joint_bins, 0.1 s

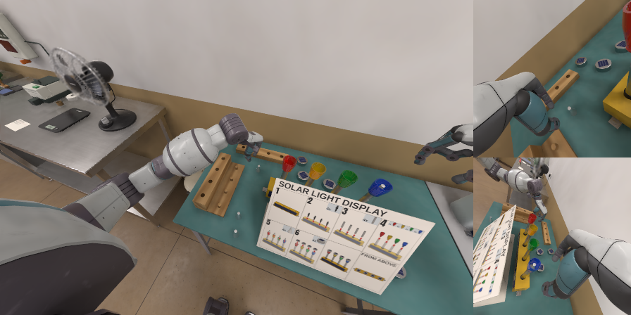R joints 93 81 -68 111 111 -67 -35, 582 -384 364, 0 0 -100, 48 88 0, 37, tips 21 19 153, 21 97 154, 9 55 92. L joints 48 38 -38 115 33 -79 30, 664 138 122, -1 1 -100, -95 30 1, 13, tips 21 -35 153, 23 -81 155, 9 -55 93. Torso joints 521. Base. Camera 159 28 692, 62 23 -75, 35 -94 0

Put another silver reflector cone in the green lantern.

128 128 128 128 128 128 128 78 128 128 128 128 128 128 128 128 128 129 124 125 123 126 131 126 28 128 128 128 128 128 128 128 128 128 128 128 128 128
